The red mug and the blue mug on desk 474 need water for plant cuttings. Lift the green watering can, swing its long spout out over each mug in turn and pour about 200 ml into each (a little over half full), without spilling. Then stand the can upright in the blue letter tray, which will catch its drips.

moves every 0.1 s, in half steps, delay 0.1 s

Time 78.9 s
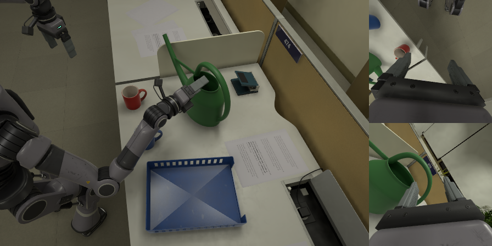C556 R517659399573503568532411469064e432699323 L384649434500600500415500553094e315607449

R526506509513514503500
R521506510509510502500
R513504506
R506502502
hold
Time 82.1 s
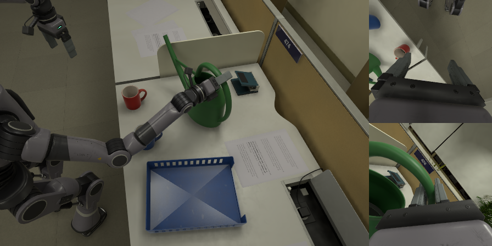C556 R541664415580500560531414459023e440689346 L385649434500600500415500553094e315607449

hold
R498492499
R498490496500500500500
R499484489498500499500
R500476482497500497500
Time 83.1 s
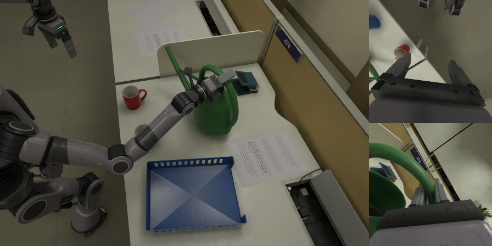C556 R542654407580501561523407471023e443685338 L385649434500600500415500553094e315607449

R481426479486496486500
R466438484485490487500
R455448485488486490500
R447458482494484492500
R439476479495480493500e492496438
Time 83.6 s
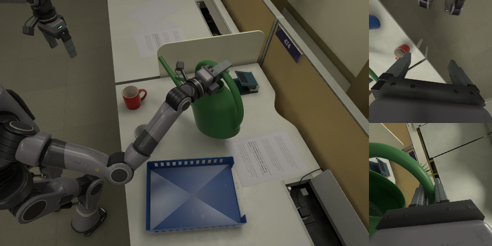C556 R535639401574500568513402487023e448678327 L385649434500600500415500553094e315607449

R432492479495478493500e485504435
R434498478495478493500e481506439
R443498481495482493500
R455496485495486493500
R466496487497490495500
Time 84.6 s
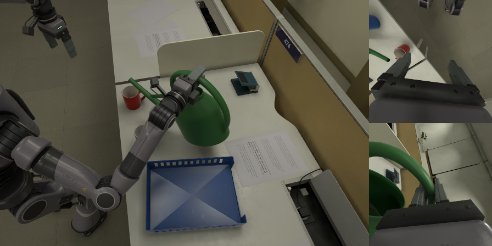C556 R515639394556500583507400495023e442680308 L385649434500600500415500553094e315607449

hold
R497492500498500499500
hold
R496494502498500499500
R493494502498500496500
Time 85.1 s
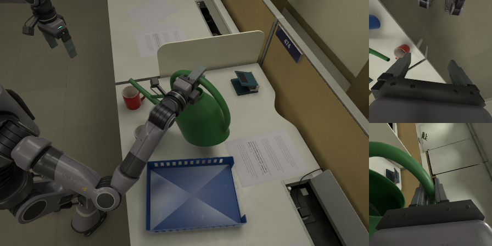C556 R515639394556500583506400496023e442680308 L385649434500600500415500553094e315607449

R492494504497500495500
R490496505497500495500
R489496507495500493500
R488496508495500493500
R485496508494500492500
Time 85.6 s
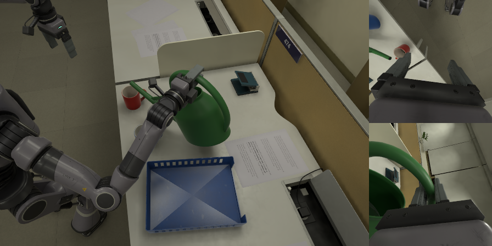C556 R513639395556500583502400499023e441680307 L385649434500600500415500553094e315607449

R484496510494500492500
R484496510494500492500
R484494510495500490500
R482494509495498490500
R484492507493498489500
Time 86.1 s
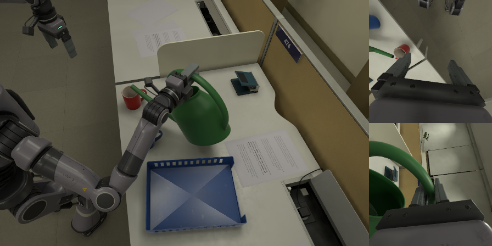C556 R509640398556500583495400503023e441681307 L385649434500600500415500553094e315607449

R484488507492500491500
R485482508494500492500
R486480507495500490500
R488482505495500490500
R489484504495500490500
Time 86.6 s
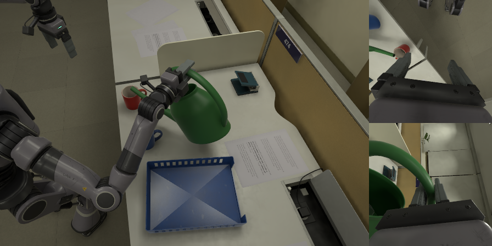C556 R506638400556500583489401507023e442680307 L385649434500600500415500553094e315607449

R490484505
R492486504497500495500
hold
R496492499
hold
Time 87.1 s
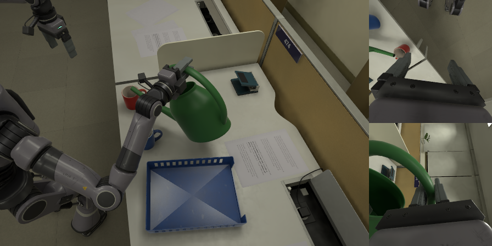C556 R505636401556500583487401509023e442679307 L385649434500600500415500553094e315607449

R497492500
hold
hold
hold
hold
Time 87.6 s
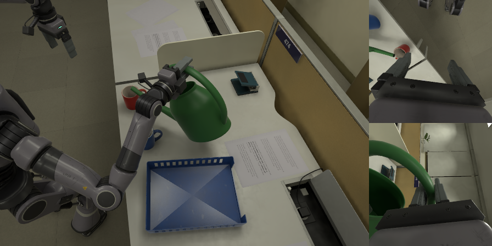C556 R505636401556500583487401509023e442678307 L385649434500600500415500553094e315607449

R496492499
R494492498
hold
R497492500497500495500
hold
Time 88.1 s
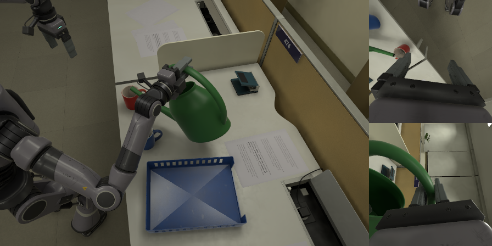C556 R504636401556500583487401509023e442679307 L385649434500600500415500553094e315607449

hold
R496494499
hold
hold
hold
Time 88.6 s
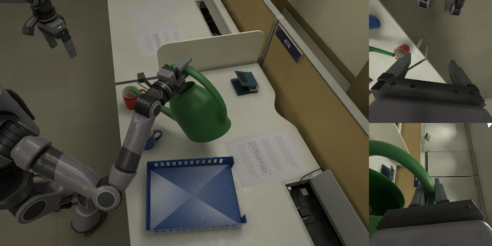C556 R504636401556500583486401509023e442678307 L385649434500600500415500553094e315607449

hold
hold
hold
hold
hold
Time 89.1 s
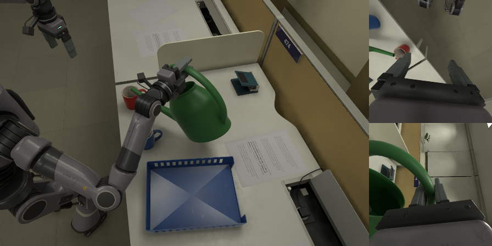C556 R504636401556500583486401509023e442678307 L385649434500600500415500553094e315607449

hold
hold
hold
hold
hold
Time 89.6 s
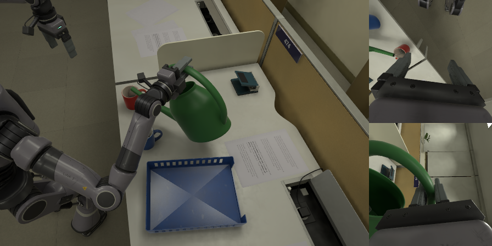C556 R504636401556500583486401509023e442678307 L385649434500600500415500553094e315607449

hold
hold
hold
hold
hold
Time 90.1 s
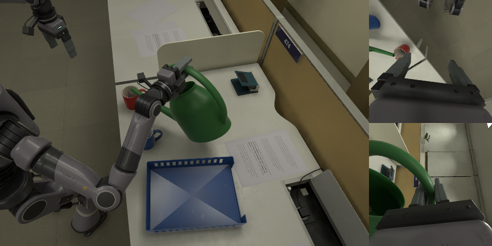C556 R504636401556500583486401509023e442678307 L385649434500600500415500553094e315607449

hold
hold
hold
hold
hold
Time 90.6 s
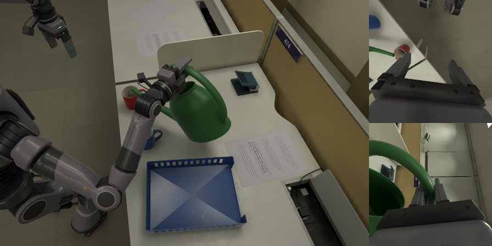C556 R504635401556500583486401509023e442678307 L385649434500600500415500553094e315607449

hold
hold
hold
hold
hold
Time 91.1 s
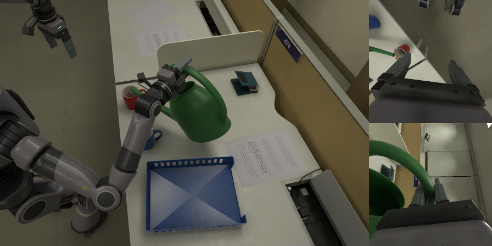C556 R504635401556500583486401509023e442678307 L385649434500600500415500553094e315607449

hold
hold
hold
hold
hold
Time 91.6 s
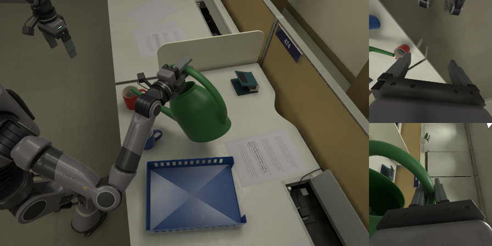C556 R504635401556500583486401509023e442678307 L385649434500600500415500553094e315607449

hold
hold
hold
hold
hold
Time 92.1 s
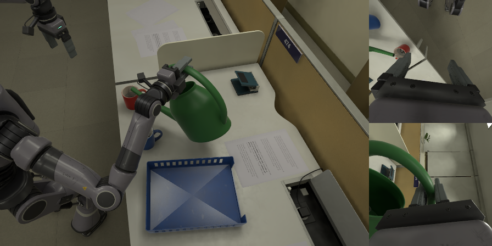C556 R504635401556500583486401509023e442678307 L385649434500600500415500553094e315607449

hold
hold
hold
hold
hold
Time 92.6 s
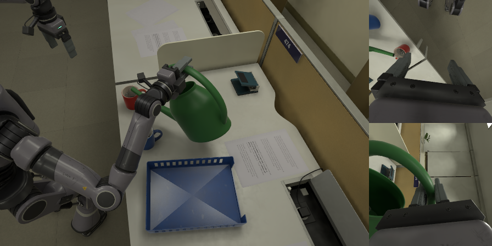C556 R504635401556500583486401509023e442678307 L385649434500600500415500553094e315607449

hold
hold
hold
R503500497500500500500
R507504495502500501500
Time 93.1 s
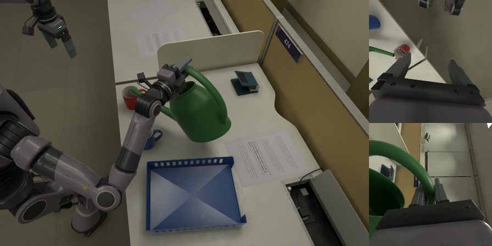C556 R504635401556500583486401509023e442678307 L385649434500600500415500553094e315607449

R509510492502500504500
R512510489502500504500
R516508487503500505500
R516500487505502507500
R516496487504502508500
